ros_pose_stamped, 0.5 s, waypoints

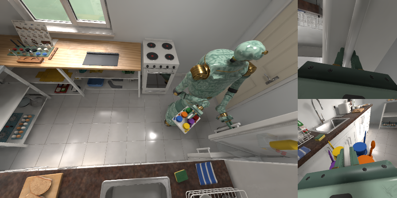R 304 -274 195, 46 -83 -31, -87 -49 2, 16. L 463 154 149, 100 9 -1, -9 100 0, 22. Base. Camera 536 -792 1081, -47 16 -87, 17 98 9
right_pose: {position: {x: 0.3041, y: -0.2745, z: 0.1949}, orientation: {x: 0.699, y: -0.405, z: 0.505, w: 0.304}}
right_gripper: {position: 0.0159}
left_pose: {position: {x: 0.4635, y: 0.1538, z: 0.1495}, orientation: {x: -0.031, y: 0.709, z: 0.031, w: 0.704}}
left_gripper: {position: 0.0216}
base: {forward: 0.0000, left: 0.0000, turn_left: 0.000}

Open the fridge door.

right_pose: {position: {x: 0.3028, y: -0.2743, z: 0.1971}, orientation: {x: 0.698, y: -0.405, z: 0.506, w: 0.304}}
right_gripper: {position: 0.0000}
left_pose: {position: {x: 0.4013, y: 0.2012, z: 0.1509}, orientation: {x: -0.004, y: 0.713, z: 0.011, w: 0.701}}
left_gripper: {position: 0.0003}
